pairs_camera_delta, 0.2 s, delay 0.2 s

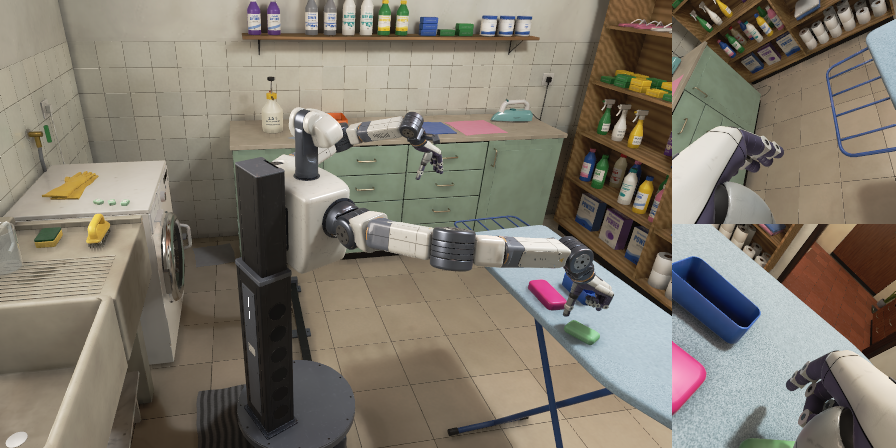R 669 230 1313, -3 89 46, 96 -10 25, 60, tips 15 -5 125, 15 98 125, 6 44 74, -10 40 66, -22 39 60. L 349 -188 1812, -2 89 46, -80 26 -54, 96, tips 15 12 123, 21 -106 124, 4 -106 125, -13 -107 122, -28 -104 102. Base. Camera 1731, 2 -89 -46

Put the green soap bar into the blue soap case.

R: position x=-16 y=+1 z=-2 rotation rx=+0.1 ry=-19.2 rz=-10.1 grip=+1 thumb thumb_x=+0 thumb_y=-1 thumb_z=+0 index index_x=+0 index_y=+1 index_z=+0 middle middle_x=+0 middle_y=+0 middle_z=+0 ring ring_x=+0 ring_y=+0 ring_z=+0 little little_x=+0 little_y=+0 little_z=-1 | L: position x=+0 y=+0 z=+0 | base forward=+0 left=+0 turn_left=+0.0
